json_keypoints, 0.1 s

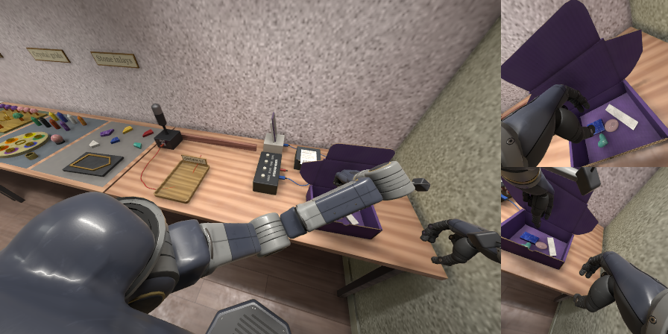R 475 -283 181, -3 10 -99, 99 14 -2, 40, tips 15 18 124, 24 72 126, 6 75 125, -10 41 66, -21 39 60. L 577 -77 148, 4 -4 -100, -92 -39 -2, 34, tips 15 -22 125, 24 -71 126, 6 -71 126, -9 -41 66, -21 -39 60. Base. Head 30 44. Camera 105 38 626, 62 36 -70, 50 -87 0
{"right": {"points": [479.0, -294.8, 300.6, 445.6, -287.1, 181.8, 504.8, -278.9, 180.7], "thumb": [15.0, 18.4, 124.4], "index": [23.9, 71.7, 125.5], "middle": [6.0, 74.8, 125.4], "ring": [-10.3, 40.6, 66.2], "little": [-21.1, 39.1, 59.6]}, "left": {"points": [572.8, -72.8, 268.0, 552.3, -87.9, 147.6, 601.9, -67.0, 148.6], "thumb": [15.0, -22.0, 124.9], "index": [23.8, -70.6, 125.6], "middle": [5.9, -71.2, 126.0], "ring": [-9.5, -40.6, 66.0], "little": [-21.1, -38.9, 59.5]}, "base": [0.0, 0.0, 0.000], "head": [0.524, 0.772]}

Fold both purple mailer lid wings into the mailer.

{"right": {"points": [527.7, -285.5, 316.3, 498.1, -274.7, 197.7, 548.9, -265.3, 197.1], "thumb": [15.0, 23.7, 124.4], "index": [23.9, 69.3, 125.5], "middle": [6.0, 71.0, 125.4], "ring": [-10.4, 40.7, 66.2], "little": [-20.6, 39.1, 59.4]}, "left": {"points": [555.2, -19.7, 286.9, 540.6, -47.4, 168.5, 586.0, -29.1, 168.7], "thumb": [15.0, -25.2, 124.4], "index": [23.8, -69.8, 125.6], "middle": [5.9, -69.8, 125.1], "little": [-20.9, -38.9, 59.5]}, "base": [-0.1, -0.1, 0.000]}
